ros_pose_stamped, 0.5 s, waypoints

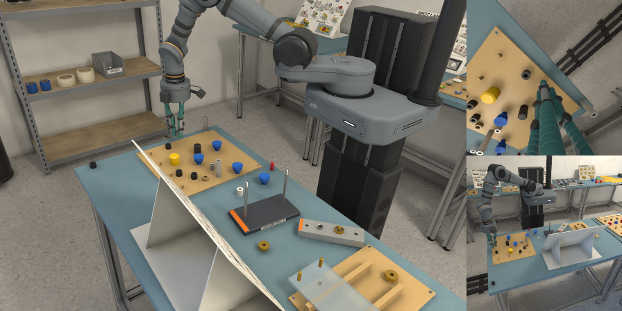R 399 -427 42, 1 0 -100, 0 -100 0, 16. Base. Camera 890 628 678, -48 -69 -54, -83 56 2
pose: {position: {x: 0.3988, y: -0.4268, z: 0.0422}, orientation: {x: 1.000, y: -0.001, z: 0.003, w: 0.002}}
gripper: {position: 0.0158}
base: {forward: 0.0000, left: 0.0000, turn_left: 0.000}

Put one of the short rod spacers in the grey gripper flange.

pose: {position: {x: 0.4136, y: -0.2389, z: 0.1003}, orientation: {x: 1.000, y: 0.000, z: 0.001, w: 0.000}}
gripper: {position: 0.0096}
base: {forward: -0.0001, left: -0.0002, turn_left: 0.000}
